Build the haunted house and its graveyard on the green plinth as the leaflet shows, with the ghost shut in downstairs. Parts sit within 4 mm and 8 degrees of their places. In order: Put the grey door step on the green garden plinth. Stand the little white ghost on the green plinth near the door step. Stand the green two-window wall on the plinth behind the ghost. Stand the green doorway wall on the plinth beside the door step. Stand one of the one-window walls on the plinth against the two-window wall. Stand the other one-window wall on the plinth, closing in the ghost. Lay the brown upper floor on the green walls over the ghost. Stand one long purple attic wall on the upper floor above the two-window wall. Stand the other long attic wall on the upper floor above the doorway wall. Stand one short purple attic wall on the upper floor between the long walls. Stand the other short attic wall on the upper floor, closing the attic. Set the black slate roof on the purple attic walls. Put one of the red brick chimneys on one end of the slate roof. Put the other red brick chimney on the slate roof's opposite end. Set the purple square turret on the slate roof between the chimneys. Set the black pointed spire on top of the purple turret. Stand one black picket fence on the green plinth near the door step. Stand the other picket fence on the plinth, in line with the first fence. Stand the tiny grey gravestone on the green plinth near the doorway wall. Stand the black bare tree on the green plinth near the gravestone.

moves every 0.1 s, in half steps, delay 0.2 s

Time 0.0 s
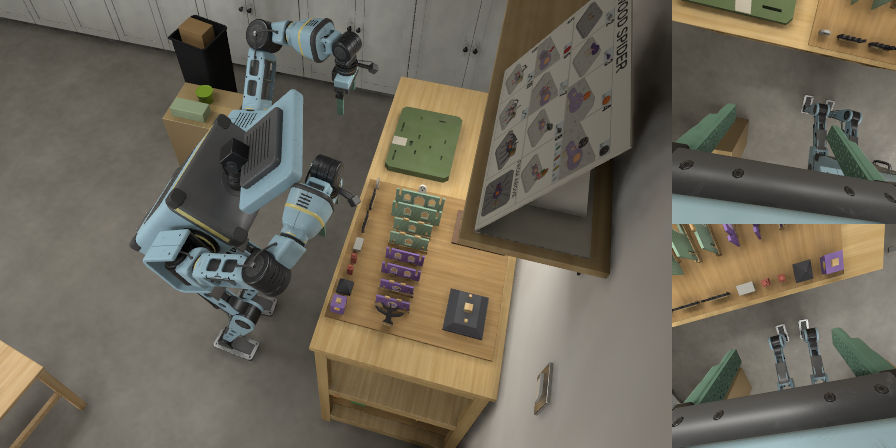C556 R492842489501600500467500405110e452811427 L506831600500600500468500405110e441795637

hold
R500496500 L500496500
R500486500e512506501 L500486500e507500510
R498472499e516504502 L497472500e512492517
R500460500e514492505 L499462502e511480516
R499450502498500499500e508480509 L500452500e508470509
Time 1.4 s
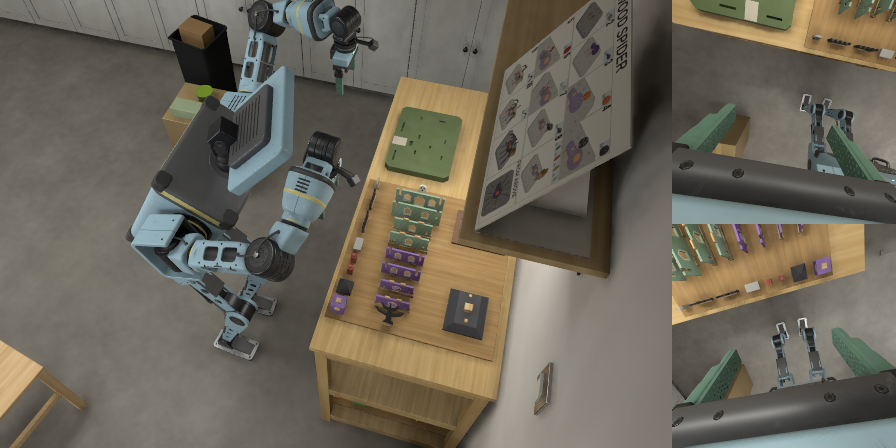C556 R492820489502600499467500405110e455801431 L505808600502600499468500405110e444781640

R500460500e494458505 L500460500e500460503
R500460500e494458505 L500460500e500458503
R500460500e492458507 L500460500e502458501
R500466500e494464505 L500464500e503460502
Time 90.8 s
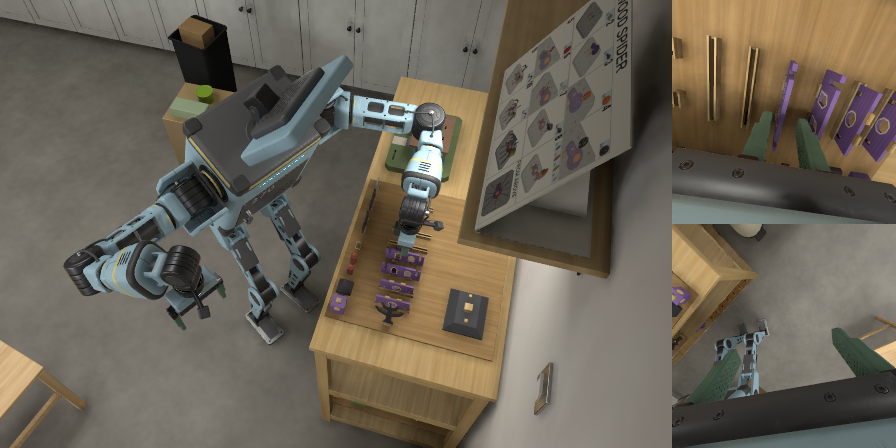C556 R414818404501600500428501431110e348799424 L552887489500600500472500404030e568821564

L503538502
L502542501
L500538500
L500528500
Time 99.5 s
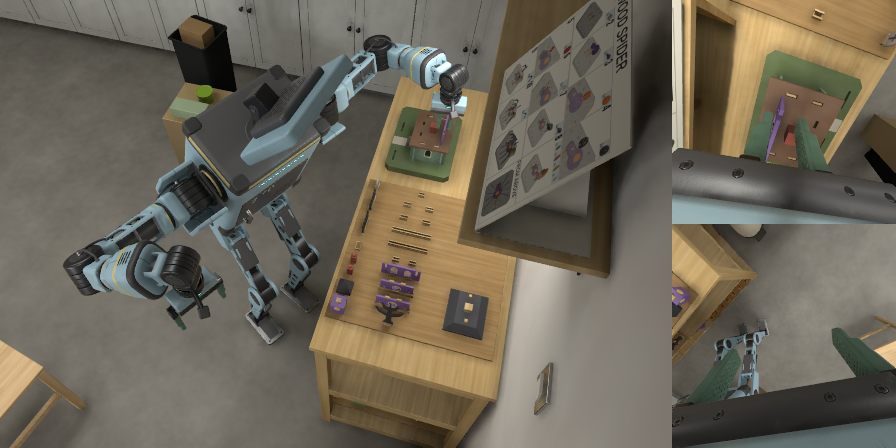C556 R414818404501600500428501431110e348798424 L589858592500600501402500518028e535820644

L468518406499464502500
L466518408499464502503
L466518408500462500500
L465518407500462500500
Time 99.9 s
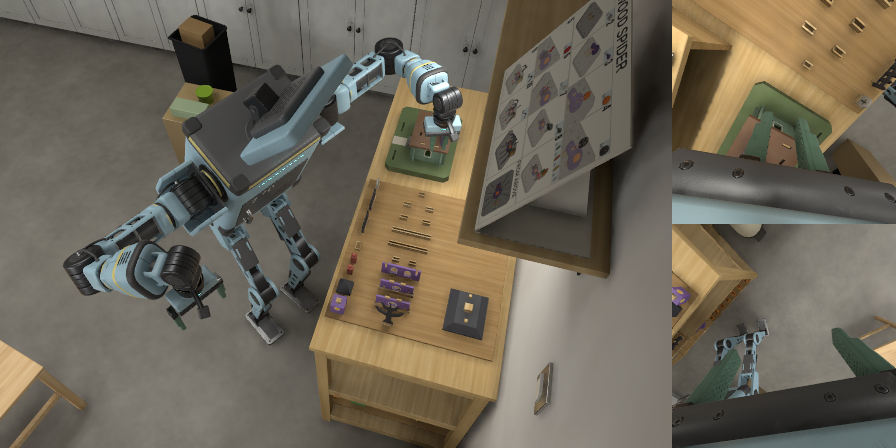C556 R414818404501600500428501431110e348798424 L582862571500600501400500491028e544818637

L466518408499464502500
L466518408497464500500
L466518408500462500500e545492426
L466516408500462500500e542490419
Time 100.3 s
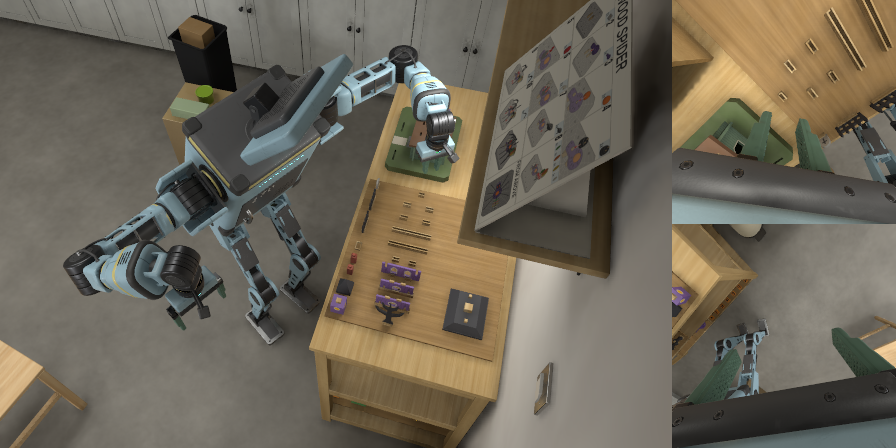C556 R414818404501600500428501431110e348798424 L575866551500600501407500465031e554817625

L468516406500464500500e538492419
L466518408499464502500
L468516406499464502500
L466518408500464500500
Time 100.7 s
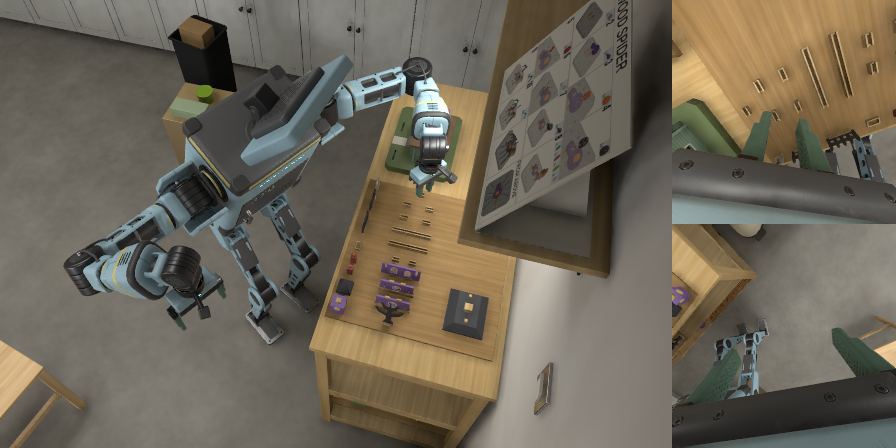C556 R414818404501600500428501431110e348799423 L568870530500600501420501440031e564815607

L466518408498464499500
L468518406498462499500
L469520407500462500500e503502402
L468522409500464500500e497502403
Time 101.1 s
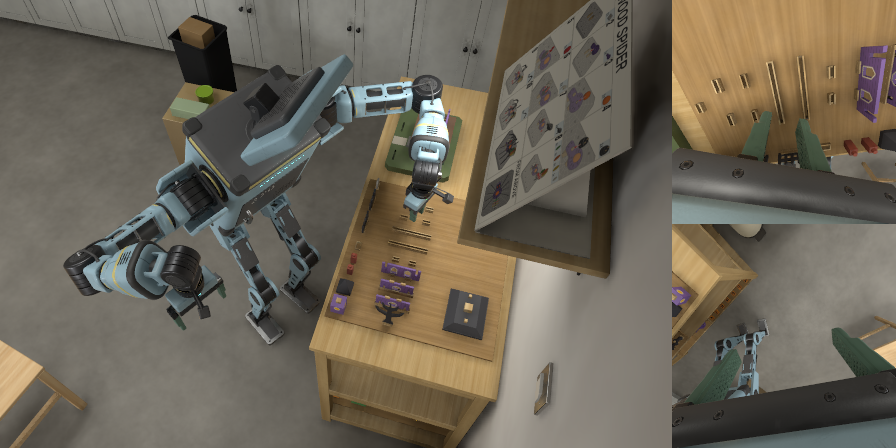C556 R414818404501600500428501431110e348799424 L560873510500600501439500421031e569816586

L466524408500468500500e492508404
L468530412500472500500e486516408
L473530423498482499500e483516422
L478534442498490499500e483518442
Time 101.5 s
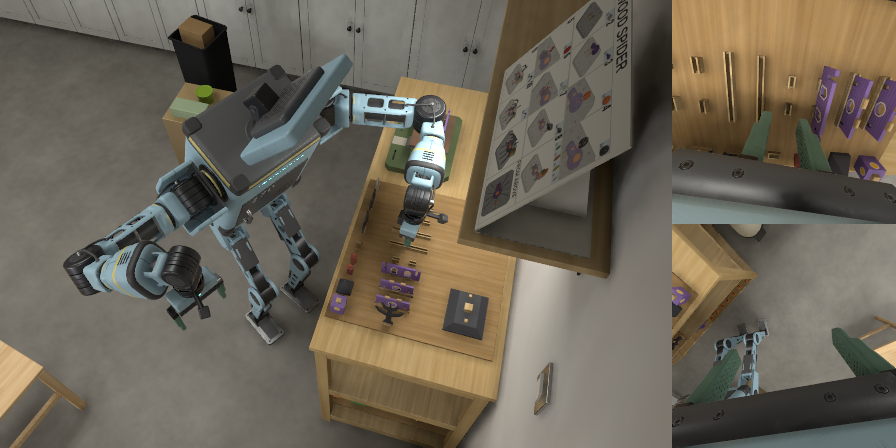C556 R414818404501600500428501431110e348799424 L553878489500600501463501407031e569818564

L488532466e489516467
L495526486
L500514497
hold
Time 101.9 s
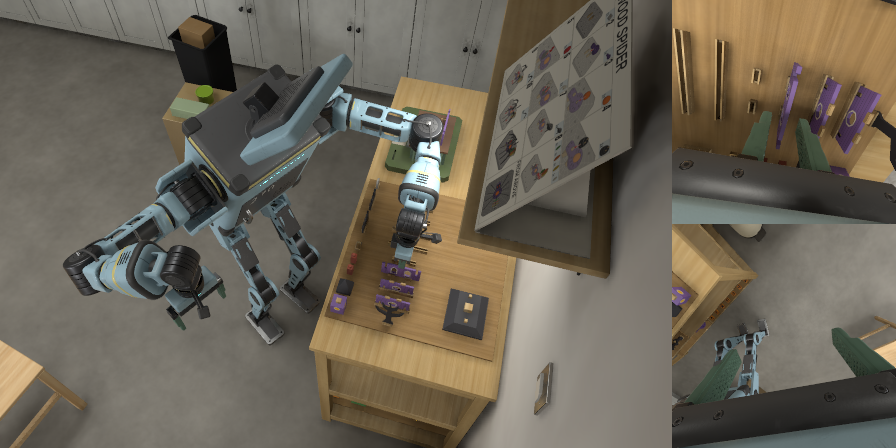C556 R414818404501600500428501431110e348798424 L549885476500600501472501404031e565821551

hold
hold
L500512500
L498524499
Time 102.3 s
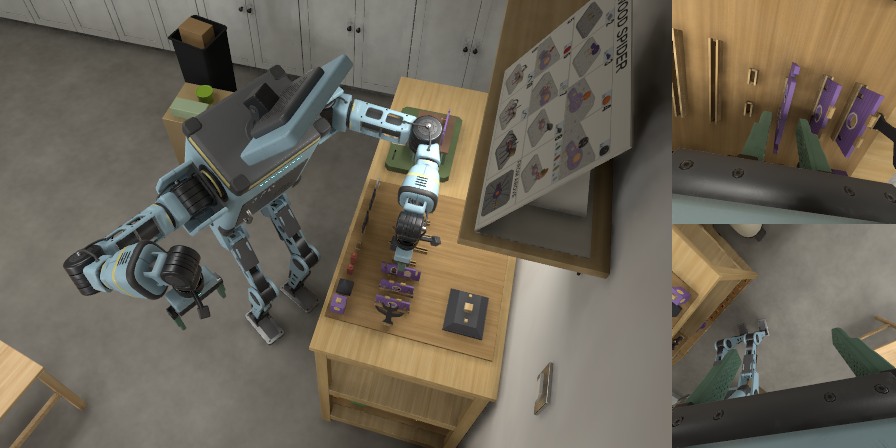C556 R414818404501600500428501431110e348798424 L549887476500600500472500404031e565822551

L497536500
L497542500
L500538500
L500528500
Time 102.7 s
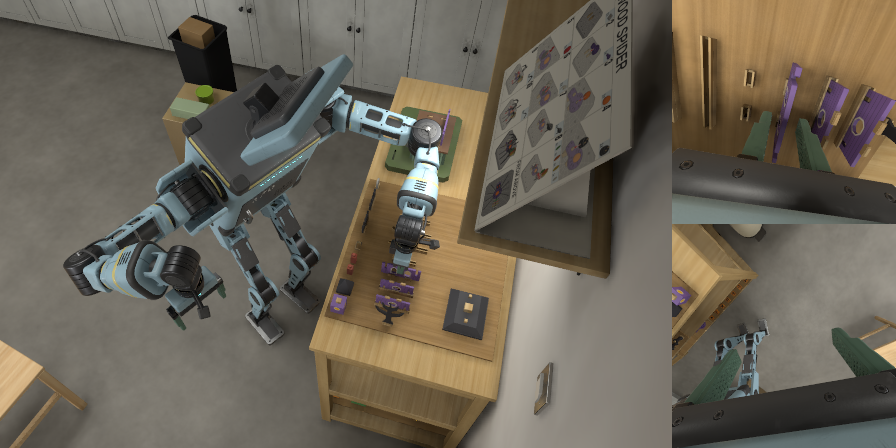C556 R414818404501600500428501431110e348798424 L548893476500600500472501404031e565825550

L500514500
hold
hold
L500500500500500500469
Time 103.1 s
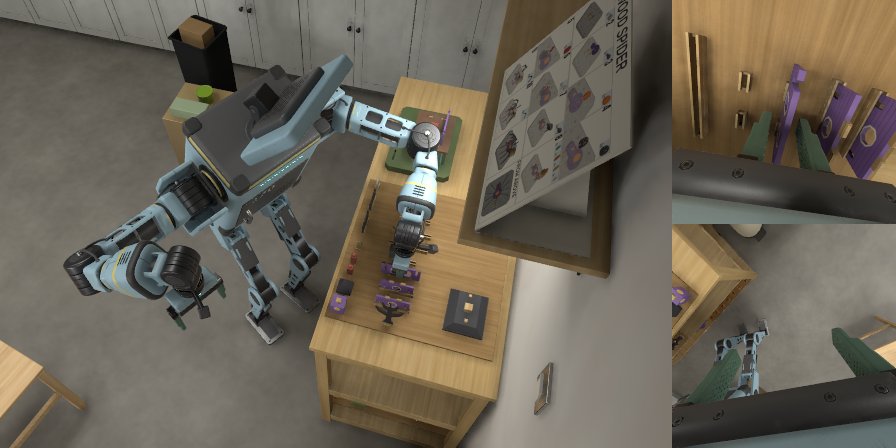C556 R414818404501600500428501431110e348798424 L548898476500600500471501404031e564828550

hold
hold
hold
hold
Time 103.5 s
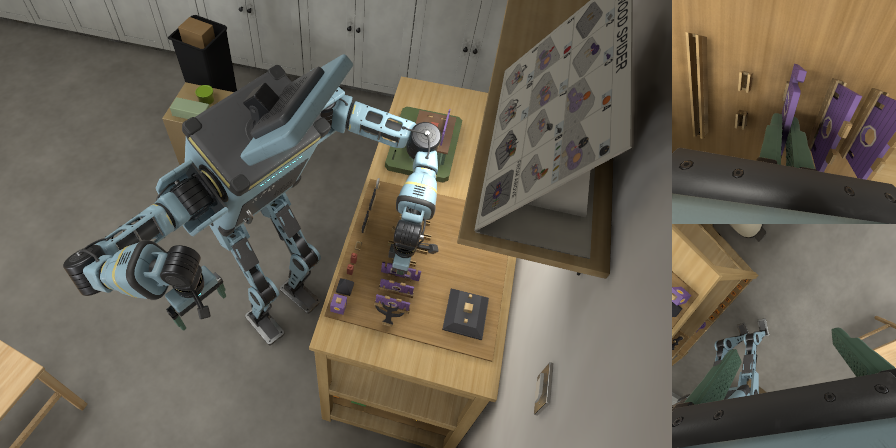C556 R414818404501600500428501431110e348798424 L548898476500600500471501404006e564828550

hold
L500486500
L500472500
L502454504e505470506
L502442514
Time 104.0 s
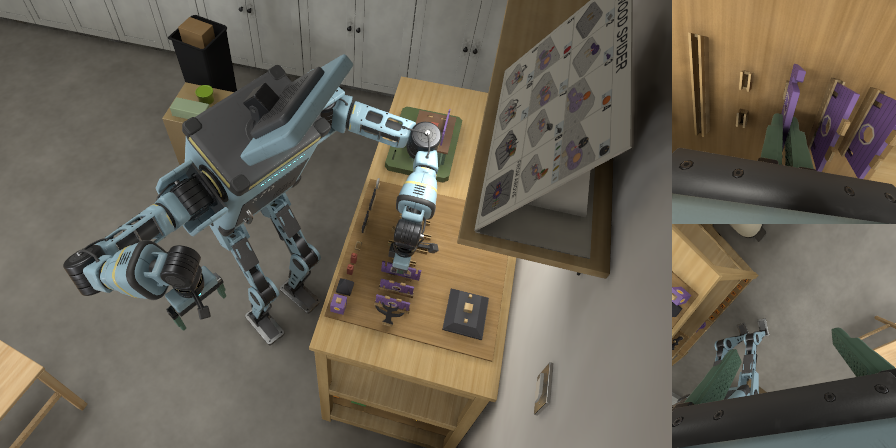C556 R414818404501600500428501431110e348798424 L548896476500600500471500404006e564827550

L506436532501502498500
L512440554500508500500
L517448575500518500500
L518458593502526501500
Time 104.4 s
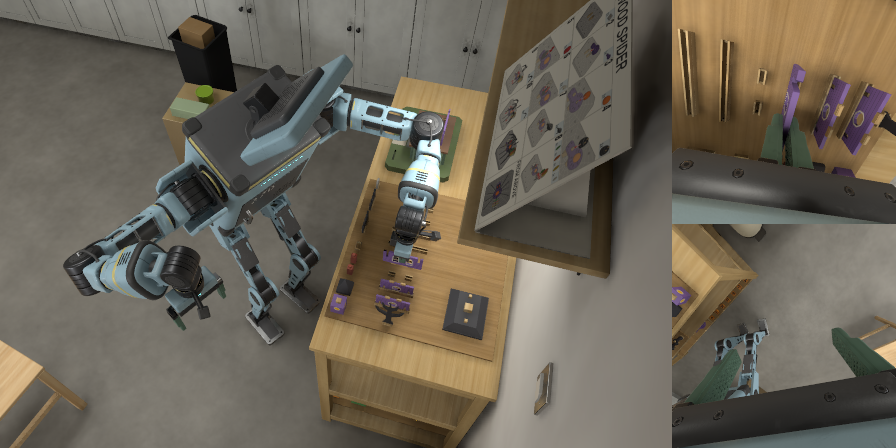C556 R414818404501600500428501431110e348798424 L549884481501600500470501405006e566821554

L519470599502532501500
L521478600502536501500e504486602
L519484602500538500500e496488606
L521486603500538500500
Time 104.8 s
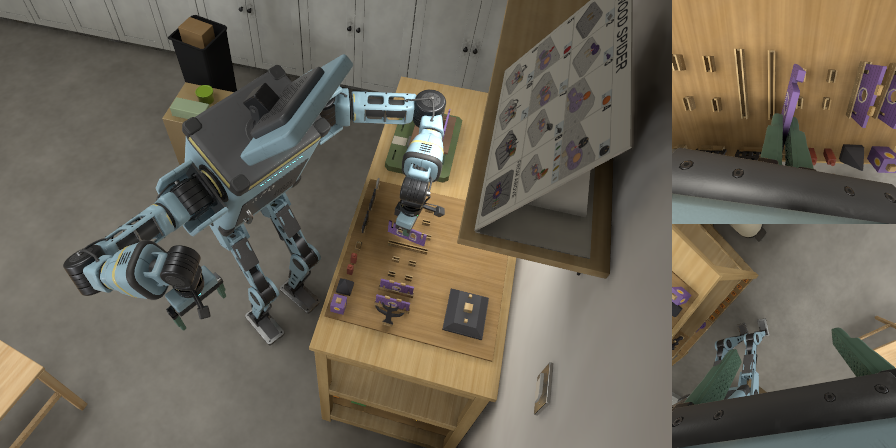C556 R414818404501600500428501431110e348798424 L553875501501600500451500413006e569817573

L521488603502538501500
L521488600502538501500
L521488600500538500500
L522488601500538500500
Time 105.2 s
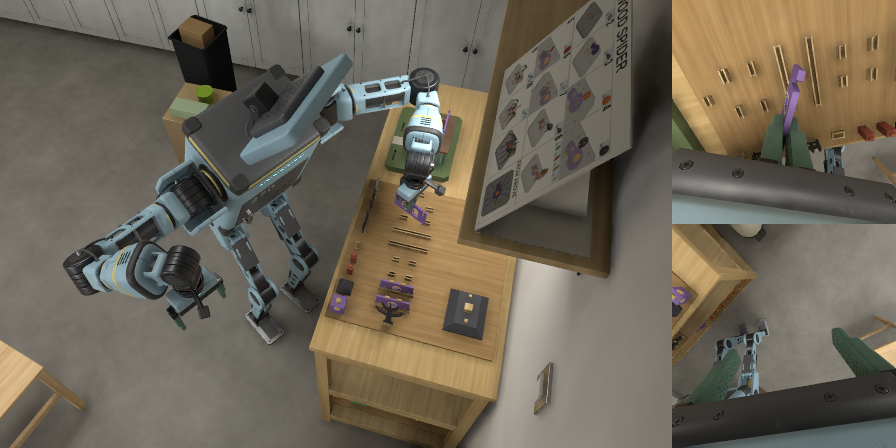C556 R414818404501600500428501431110e348798424 L558872523500600500428500430006e567816597

L521488603503536500500
L521486600503536500500
L521486600500538500500
L522488601500538500500
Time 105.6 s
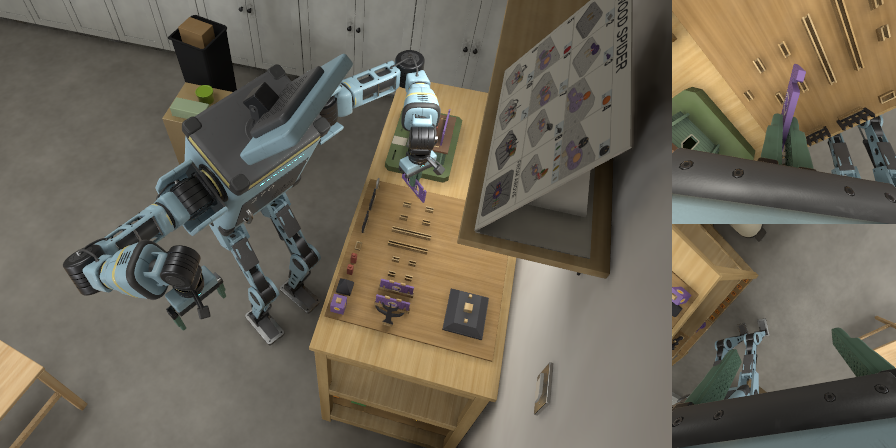C556 R414818404501600500428501431110e348798424 L562870545500600500412500453006e558817620

L522488601500538500500e431514576
L522488601503538500500e430516565
L521488600501538498500e428516556
L521488600501538498500e427510551
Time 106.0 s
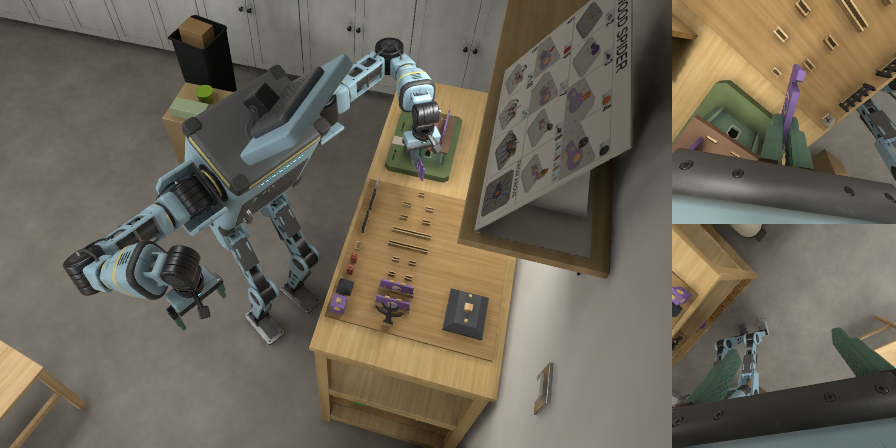C556 R414818404501600500428501431110e348798424 L567867568500600500402500480006e543818638

L522488601502538501500e433512543
L522488601502538501500e435512537
L524492602501536498500
L522498601501530498500e444490525
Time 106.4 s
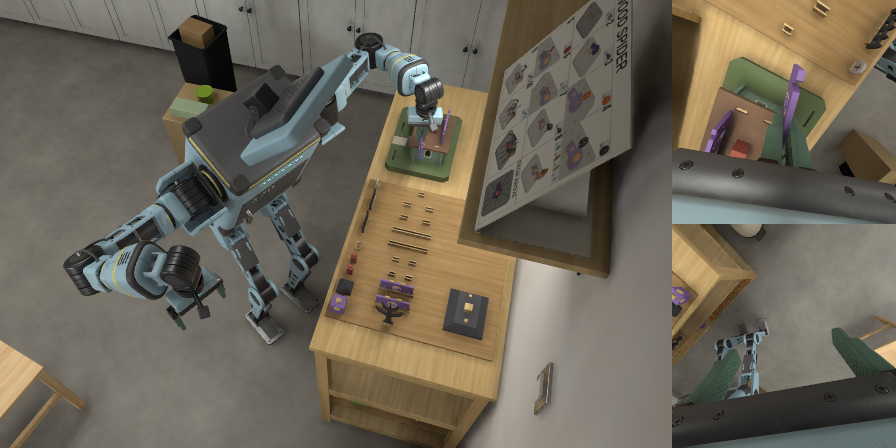C556 R414818404501600500428501431110e348799424 L571864590499600500400499508006e527822650

L519502589501520498500e453484520
L515512571503512500500
L509522544
L506522522500502500500
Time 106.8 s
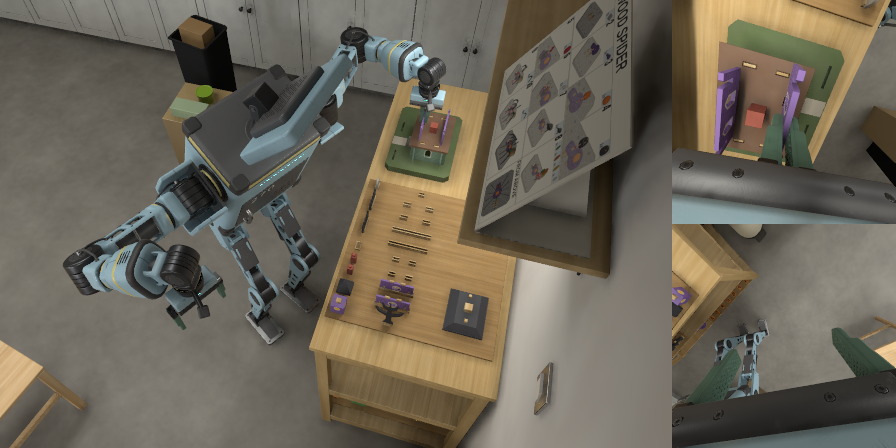C556 R414818404501600500428501431110e348798424 L575864610500600500404500527006e514820655

L501516508
hold
hold
hold
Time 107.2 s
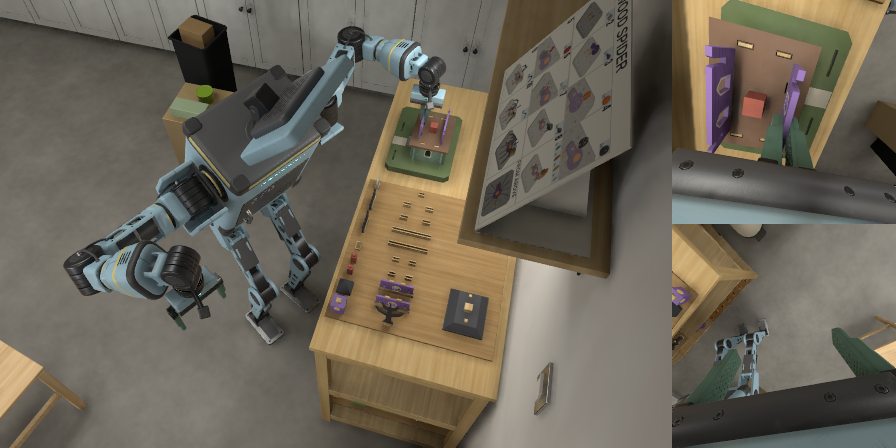C556 R414818404501600500428501431110e348798424 L576868615500600501404499529006e511820656

L502504501
L502510501
L502514501
L500514500
L500512500
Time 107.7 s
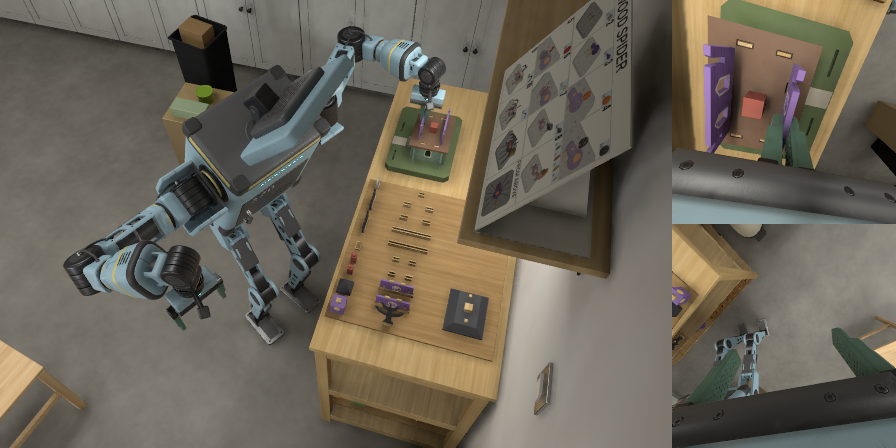C556 R414818404501600500428501431110e348798424 L576869615500600501404499529006e511820656

L500512500
L499514502
L499512502
hold
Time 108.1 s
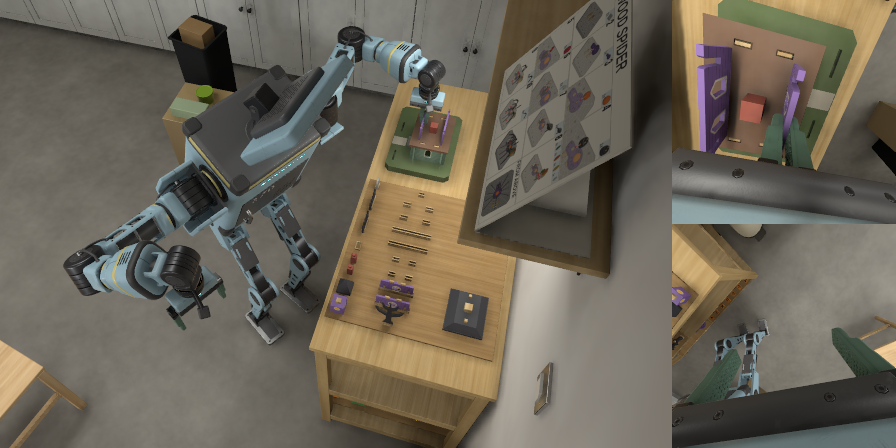C556 R414818404501600500428501431110e348798424 L576872615500600501404500529006e511820656

L500506500
L500504500
hold
L500502500
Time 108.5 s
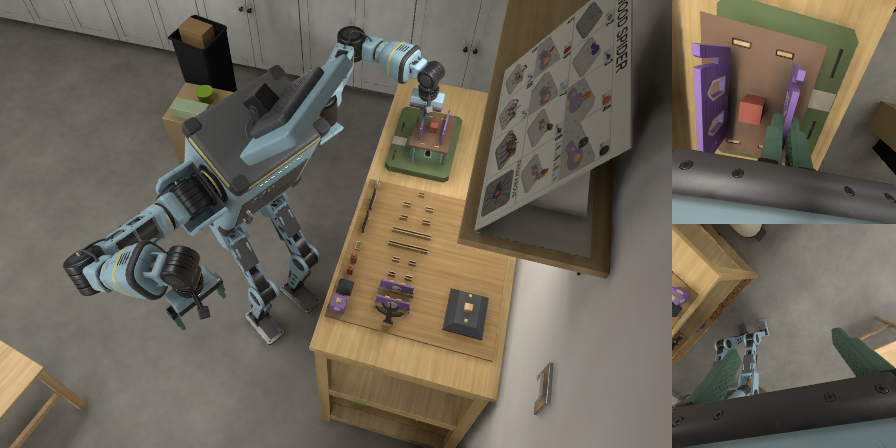C556 R414818404501600500428501431110e348798424 L576873615500600501404500529006e511820657

hold
hold
L500502500500500500522
hold
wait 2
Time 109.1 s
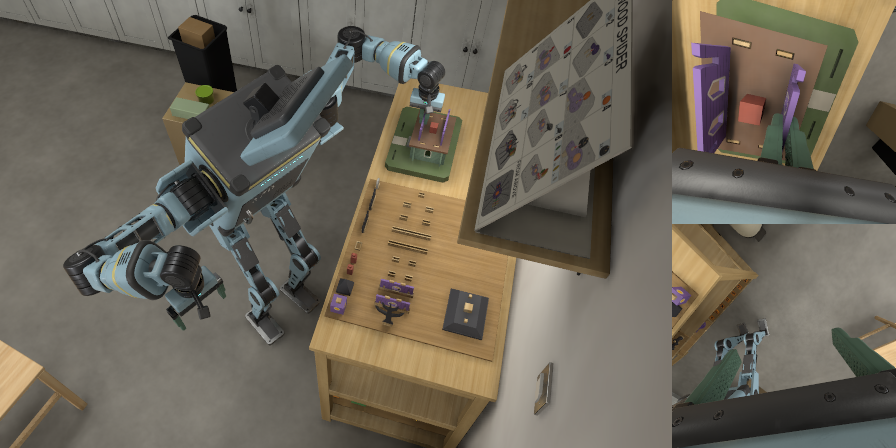C556 R414818404501600500428501431110e348798424 L576873615500600501404500529012e511820657

hold
hold
L500494500e500508500
L500480500
L500464500
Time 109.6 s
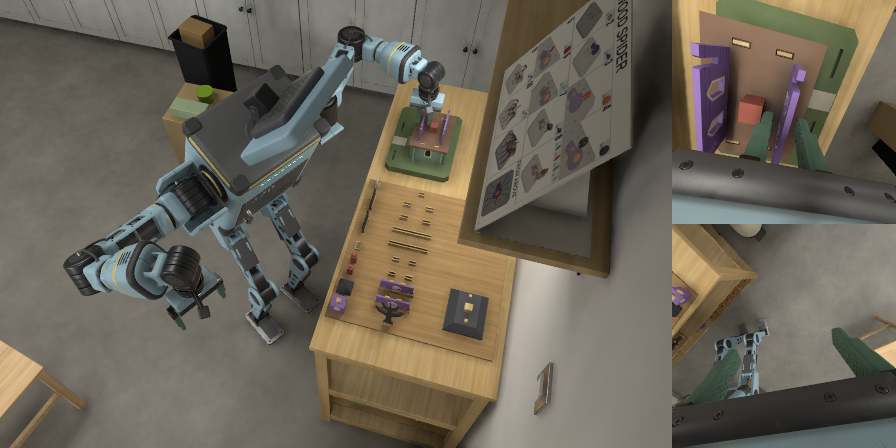C556 R414818404501600500428501431110e348798424 L576873615500600501404500529028e511820657

L500450500
L499448492
L495454476e512482497
L489468452500496500500e520478493
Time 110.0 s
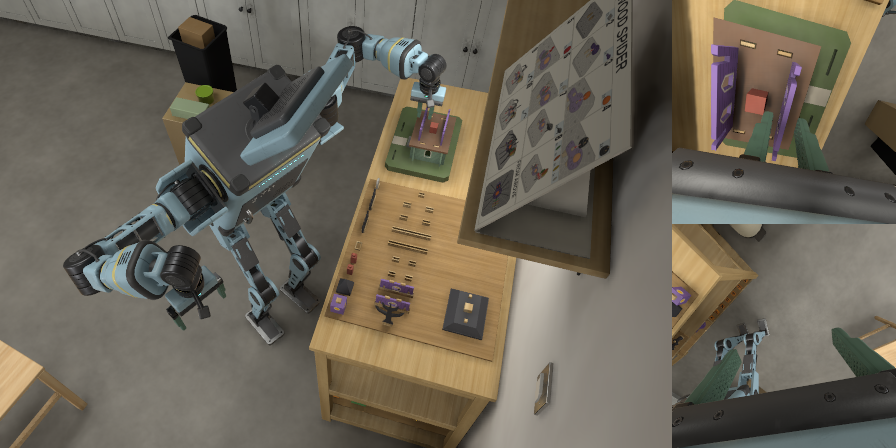C556 R414818404501600500428501431110e348798424 L576864615500600501404500529028e511820656

L483482425500492500500
L480496406500484500500
L479504397499474502500
L477512393499466502500
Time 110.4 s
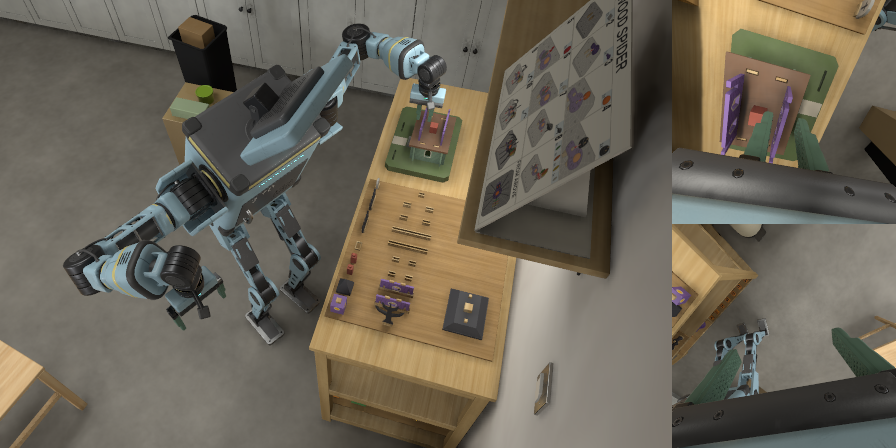C556 R414818404501600500428501431110e348798424 L573858602500600501403500524028e516816655

L475516392500464500500e571506461
L475516392500464500500
L477516393499462502500
L476520395499462502503
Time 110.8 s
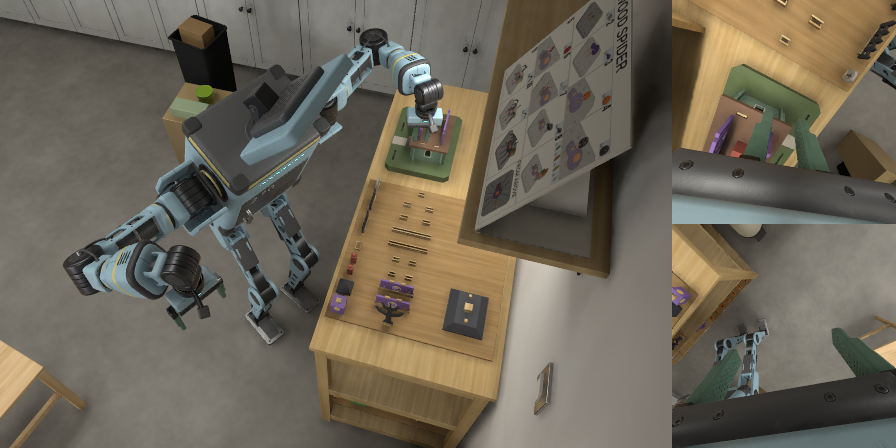C556 R414818404501600500428501431110e348798424 L569861579500600501400500500028e530816648

L476518395497464500500
L477518393498464499500
L477518393500462500500
L477516393499462502500
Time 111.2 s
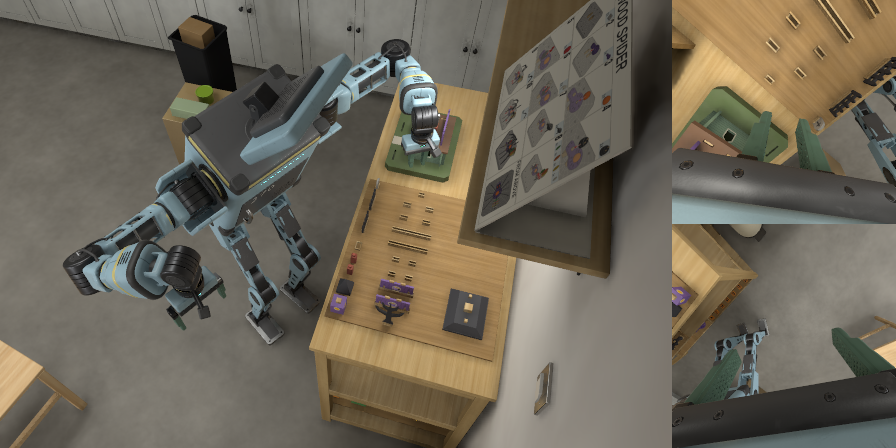C556 R414818404501600500428501431110e348798424 L564865556500600501404500473031e547816633

L477516393499464502500
L479518395500464500500
L477518393500464500500e539510390
L477518393498462499500e529506390
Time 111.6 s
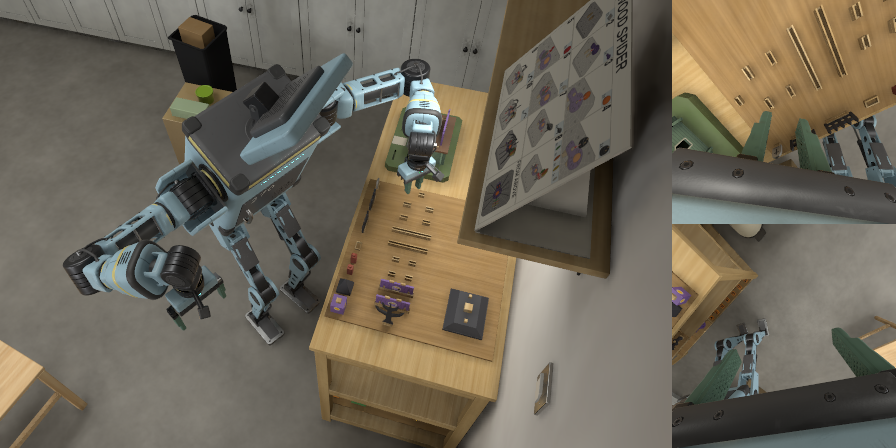C556 R414818404501600500428501431110e348798424 L559868532499600501415500447031e562819612

L477516393498462499500
L477516393500464500500
L477518393500464500500
L478518392498464499500
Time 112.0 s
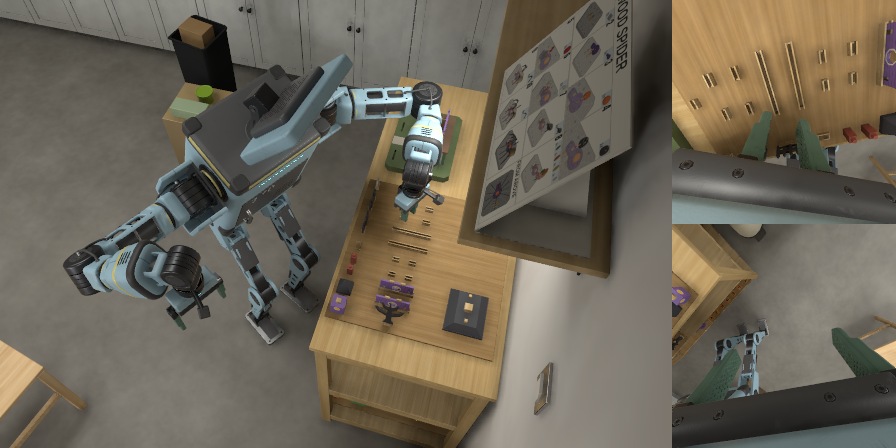C556 R414818404501600500428501431110e348798424 L554872509500600501433501426031e569821587

L480518393497464500500
L479520395497464500500e481508398
L479524395500468500500e473506398
L481528401498474499500
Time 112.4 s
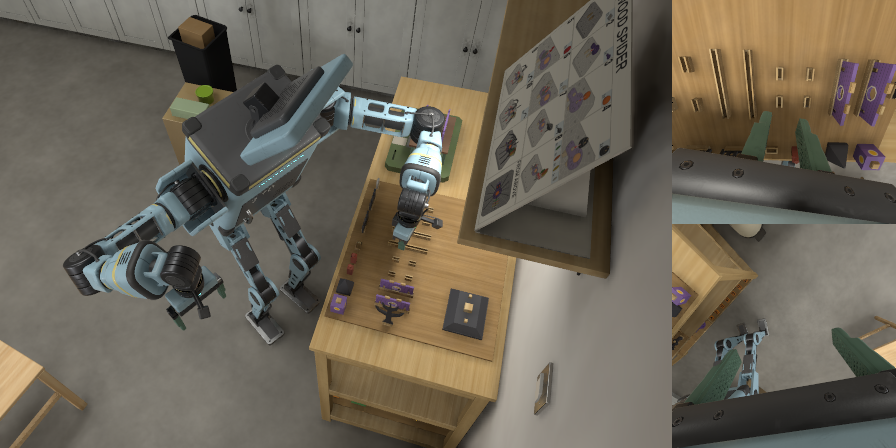C556 R414818404501600500428501431110e348798424 L549876485499600500456500410031e568825563

L483532415498484499500
L488534439498492499500
L495534466
L500526487
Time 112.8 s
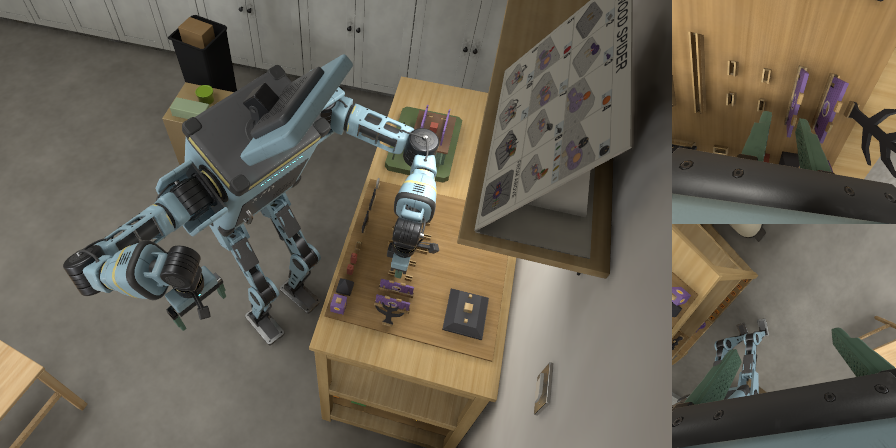C556 R414818404501600500428501431110e348798424 L545882465500600501471501404031e561827542

hold
hold
hold
hold
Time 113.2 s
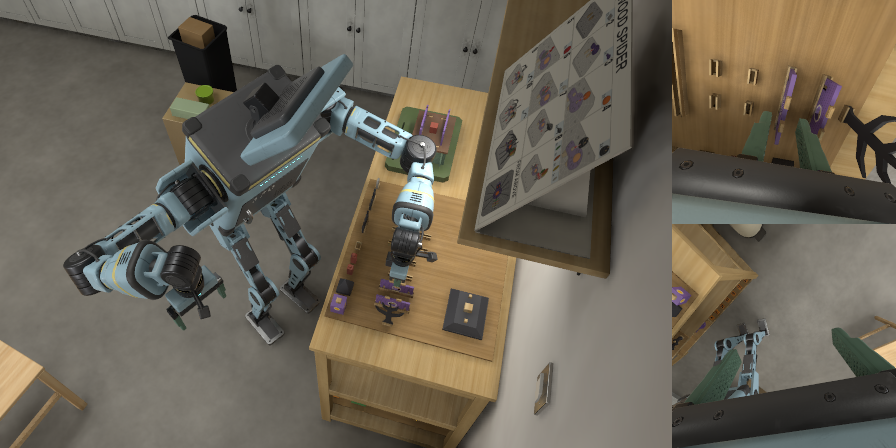C556 R414818404501600500428501431110e348798424 L544887462500600500472500404031e559830538

L500514500
L498528499
L497542500
L497548500
L499544502e496516499
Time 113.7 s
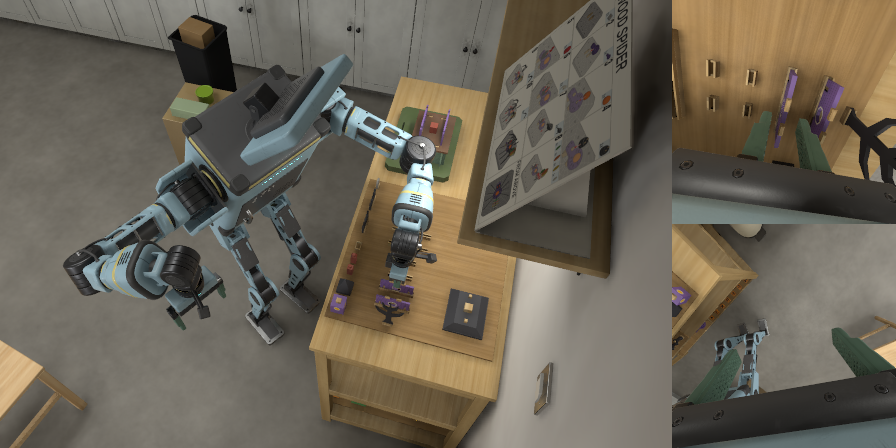C556 R414818404501600500428501431110e348798424 L544890462500600500472500404031e559831538

L500532500
L500516500
hold
hold
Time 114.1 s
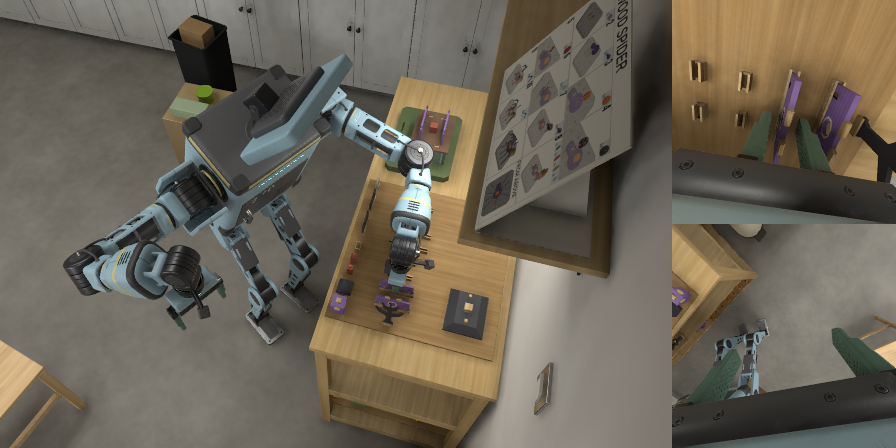C556 R414818404501600500428501431110e348798424 L544898462500600500472500404031e558835538

L500500500500500500469
hold
L500500500
hold
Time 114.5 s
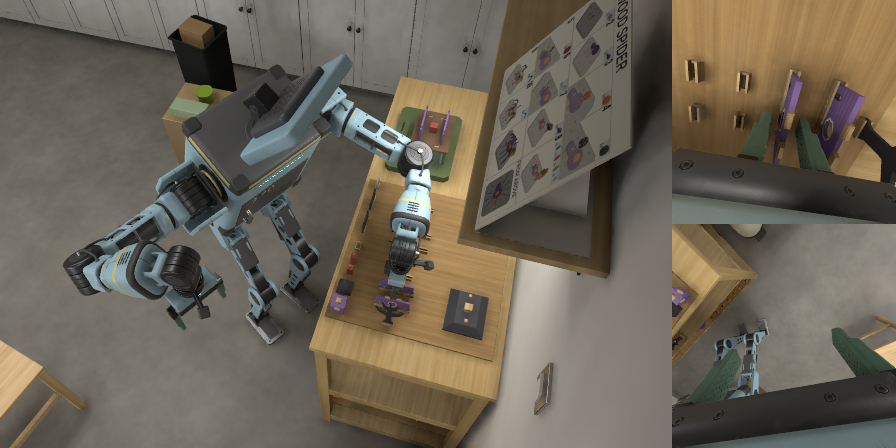C556 R414818404501600500428501431110e348798424 L544899462500600500472500404024e558835538

hold
hold
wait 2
L500486500
L502470501
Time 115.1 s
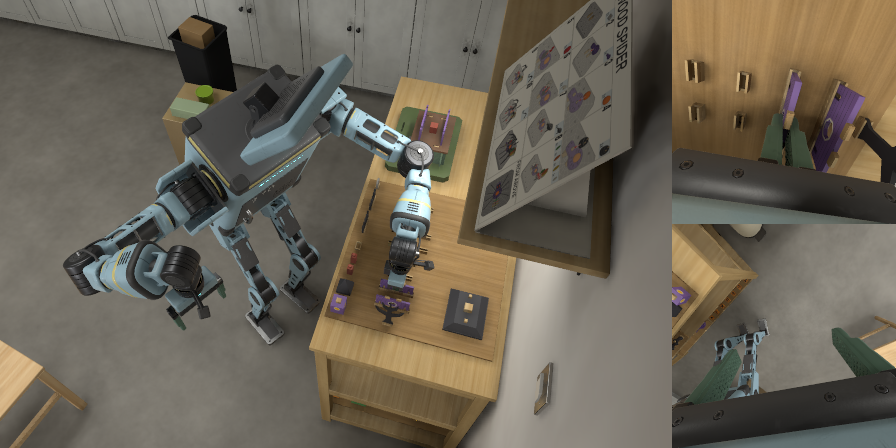C556 R414818404501600500428501431110e348798424 L544899462500600500472500404006e558835538

L504454505
L504448515
L510446540
L518446563
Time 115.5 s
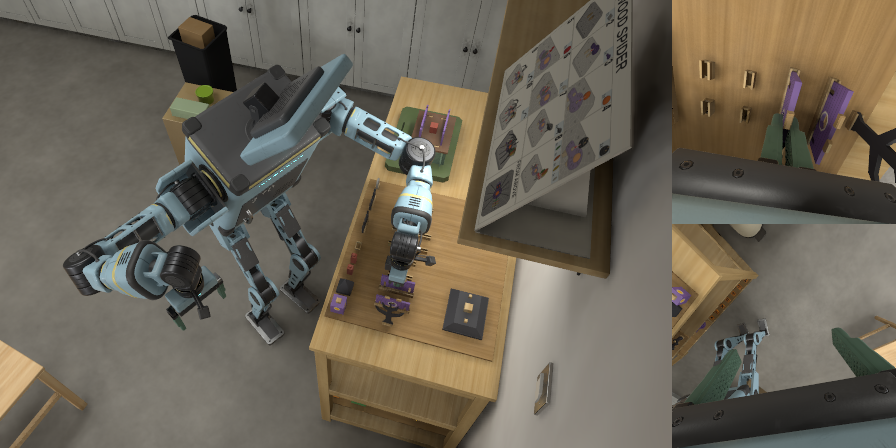C556 R414818404501600500428501431110e348798424 L544892463500600500472500404006e559833539

L522452584e534474578
L527458595e534470592
L529466601
L530470604
